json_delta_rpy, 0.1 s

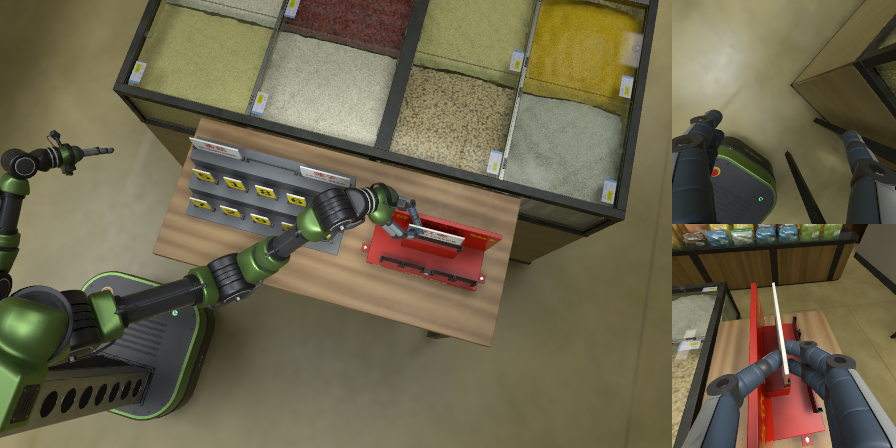R 507 -849 1005, -11 -79 -60, -99 8 7, 0, tips 0 -8 144, 12 7 146, -12 7 146. L 530 158 661, 28 -1 -96, 59 -78 18, 126, tips 0 75 145, 12 -74 147, -12 -74 147. Base. Camera 191 -761 2210, 22 8 -97, 27 -96 -1

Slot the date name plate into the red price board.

{"right": {"position": {"x": 0.0, "y": -0.5, "z": -0.2}}}
